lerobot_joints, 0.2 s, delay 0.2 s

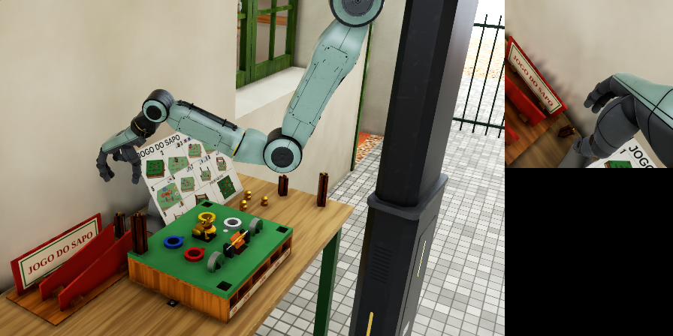R joints -29 14 99 -11 -76 5, 611 264 240, 7 -11 -99, 93 36 2, 61, tips 19 16 148, 31 97 150, 8 97 150, -14 48 79. Torso joints 834. Base. Camera -389 1083 857, 51 -75 -42, -82 -57 4
{"j1.pos": -29.1, "j2.pos": 14.4, "j3.pos": 98.6, "j4.pos": -11.2, "j5.pos": -75.6, "j6.pos": 5.0, "grip.pos": 53, "thumb_x.pos": 18.9, "thumb_y.pos": 16.3, "thumb_z.pos": 148.3, "index_x.pos": 30.8, "index_y.pos": 96.7, "index_z.pos": 150.0, "middle_x.pos": 8.0, "middle_y.pos": 96.5, "middle_z.pos": 149.8, "ring_x.pos": -13.6, "ring_y.pos": 48.5, "ring_z.pos": 79.4, "t1.pos": 834.5, "forward.pos": 0.0, "left.pos": 0.0, "turn_left.pos": 0.0}

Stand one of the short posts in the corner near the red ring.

{"j1.pos": -22.5, "j2.pos": 16.4, "j3.pos": 82.0, "j4.pos": -4.7, "j5.pos": -57.4, "j6.pos": -9.9, "grip.pos": 53, "thumb_x.pos": 19.1, "thumb_y.pos": 16.3, "thumb_z.pos": 148.2, "index_x.pos": 30.8, "index_y.pos": 96.9, "index_z.pos": 150.0, "middle_x.pos": 8.6, "middle_y.pos": 95.8, "middle_z.pos": 149.7, "ring_x.pos": -13.6, "ring_y.pos": 48.5, "ring_z.pos": 78.9, "t1.pos": 834.5, "forward.pos": 0.0, "left.pos": 0.0, "turn_left.pos": 0.0}
